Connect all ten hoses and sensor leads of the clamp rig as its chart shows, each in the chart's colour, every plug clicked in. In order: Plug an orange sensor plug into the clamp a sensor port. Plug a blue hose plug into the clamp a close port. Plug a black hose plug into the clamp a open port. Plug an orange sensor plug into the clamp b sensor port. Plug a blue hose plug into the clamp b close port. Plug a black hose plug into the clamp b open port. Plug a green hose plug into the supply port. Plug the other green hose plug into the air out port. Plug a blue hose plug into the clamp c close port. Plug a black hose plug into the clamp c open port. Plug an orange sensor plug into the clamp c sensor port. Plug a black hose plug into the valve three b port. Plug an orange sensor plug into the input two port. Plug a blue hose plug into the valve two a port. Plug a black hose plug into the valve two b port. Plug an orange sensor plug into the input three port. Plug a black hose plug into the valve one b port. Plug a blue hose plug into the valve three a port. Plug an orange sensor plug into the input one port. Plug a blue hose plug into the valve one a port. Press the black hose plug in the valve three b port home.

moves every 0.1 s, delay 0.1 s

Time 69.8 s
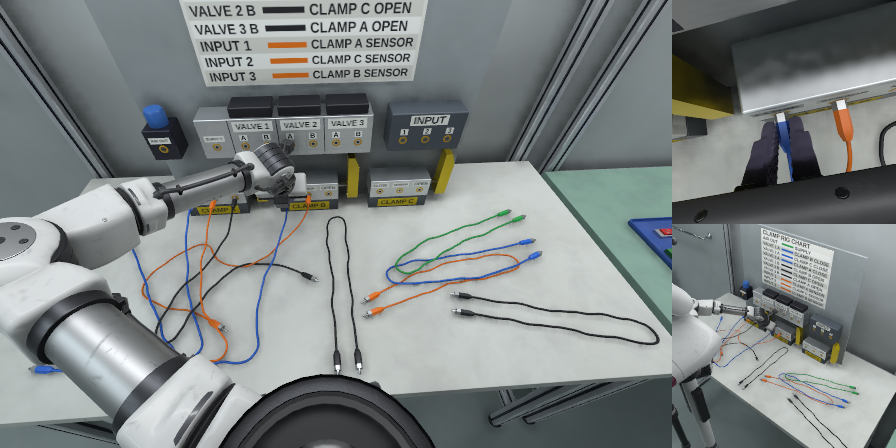C548 R466635395496586552600501507012e419565292 E496548

R500500498
hold
hold
hold
R500499499
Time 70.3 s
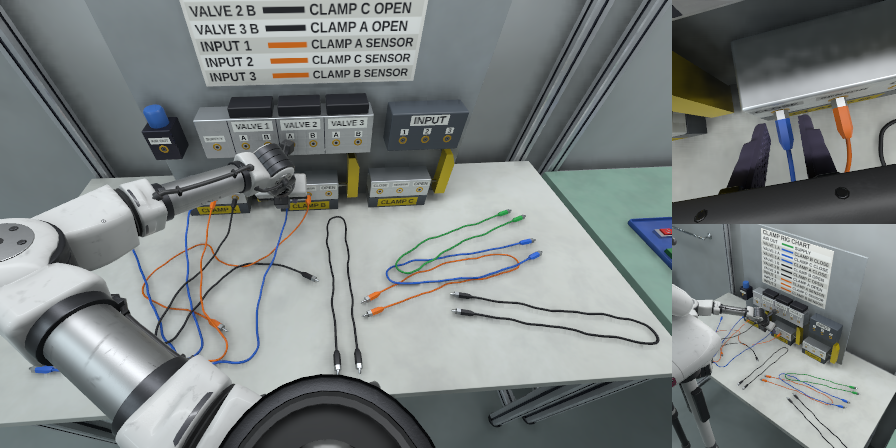C548 R466636394496585552600501507028e419565292 E496548

R500495492
R502488483500501500500
R505481470500508500500
R509479462500517500500e487484464
R513483459500528500500e485488457
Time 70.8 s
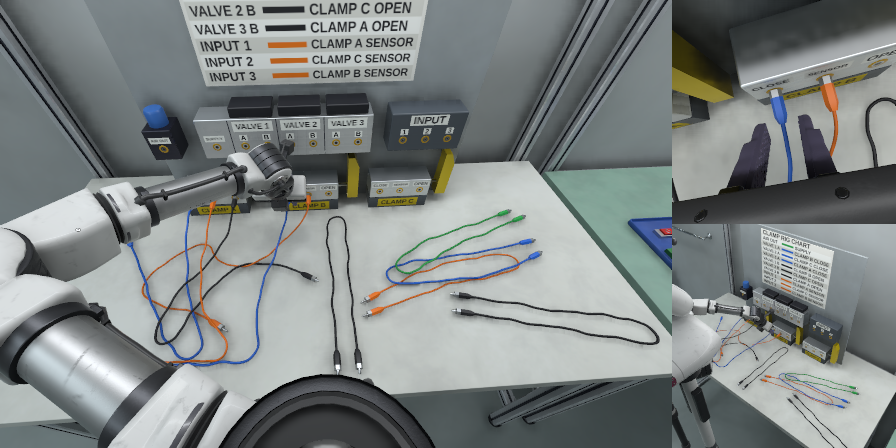C548 R468630386499585552600501500028e416562286 E496548

R518488459500537500500
R522494460500543500500
R523497461500544499500
R524500460500544499500
R524501460500544500500
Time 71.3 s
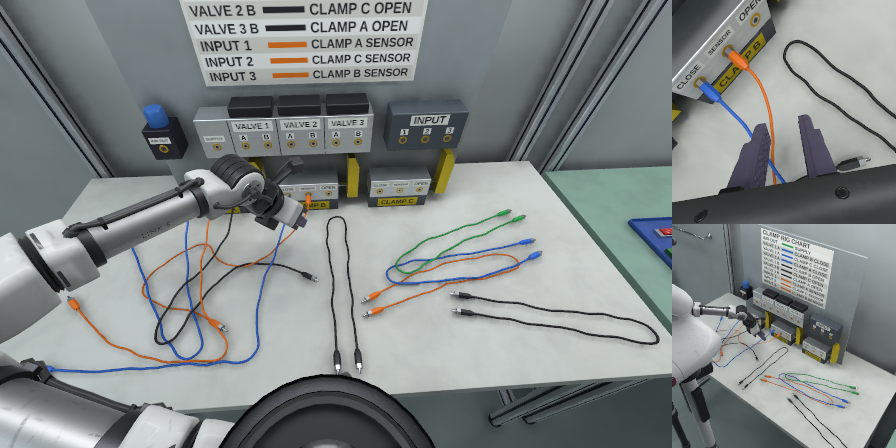C548 R477626366531586542580501439028e410562268 E496548

R525503460500544500500e496527494
R525505460499544500500e499522503
R525506459499545500500e500522508
R524506458500545500500e501520513
R523505459500544500500e503514517
